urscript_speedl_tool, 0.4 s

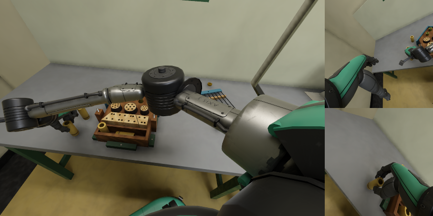R -347 435 288, 1 100 2, -24 -2 97, 23, tips 15 29 124, 24 67 125, 6 67 125, -10 43 56, -22 41 51. L -464 108 90, 0 100 0, 32 0 -95, 96, tips 15 12 123, 21 -106 124, 4 -106 125, -13 -107 122, -28 -104 102. Base. Head -28 43. Camera 505, 3 74 67, 100 -4 0

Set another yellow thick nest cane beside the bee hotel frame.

speedl(in_tool([0.000, 0.001, 0.015, 0.00, 0.00, 0.00]), a=5) # right
rq_move(235) # right
set_thumb([0.000, 0.000, 0.000]) # right
set_index([0.000, 0.000, 0.000]) # right
set_middle([0.000, 0.000, 0.000]) # right
set_ring([0.000, 0.000, 0.000]) # right
set_little([0.000, 0.000, 0.000]) # right
speedl(in_tool([0.000, 0.000, 0.000, 0.00, 0.00, 0.00]), a=5) # left
rq_move(0) # left
set_thumb([0.000, 0.000, 0.000]) # left
set_index([0.000, 0.000, 0.000]) # left
set_middle([0.000, 0.000, 0.000]) # left
set_ring([0.000, 0.000, 0.000]) # left
set_little([0.000, 0.000, 0.000]) # left
set_base([0.000, 0.000, 0.000])
set_head([0.00, 0.00])
